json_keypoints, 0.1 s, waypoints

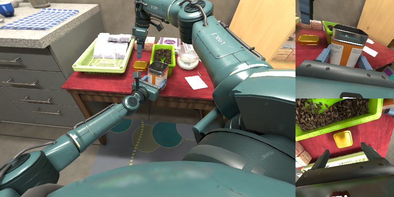R 621 -433 101, 8 8 -99, -69 72 1, 98. L 437 -384 50, 34 -94 -7, -94 -34 -1, 74. Camera 92 -51 418, 54 -44 -72, -63 -78 0
{"right": {"points": [612.5, -442.6, 220.5, 662.3, -475.7, 100.9, 580.7, -390.4, 101.5]}, "left": {"points": [397.0, -271.8, 59.4, 393.3, -400.2, 50.1, 481.4, -368.7, 50.8]}}

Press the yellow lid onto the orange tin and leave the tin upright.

{"right": {"points": [612.6, -442.1, 220.0, 663.2, -474.9, 100.6, 580.9, -390.3, 100.9]}, "left": {"points": [397.6, -271.0, 59.8, 396.3, -398.4, 50.8, 478.9, -369.2, 51.2]}}
